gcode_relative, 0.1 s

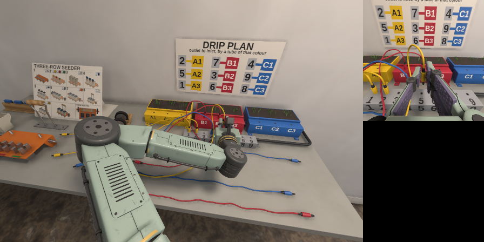R 791 -81 132, 99 1 -17, 1 -100 1, 11. Base. Head 9 38. Camera 241 14 551, 78 12 -62, 16 -99 0

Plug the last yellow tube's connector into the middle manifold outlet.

G91 G1 X5.4 Y0.0 Z-11.5 A0.0 B-1.1 C-0.1 S0.3
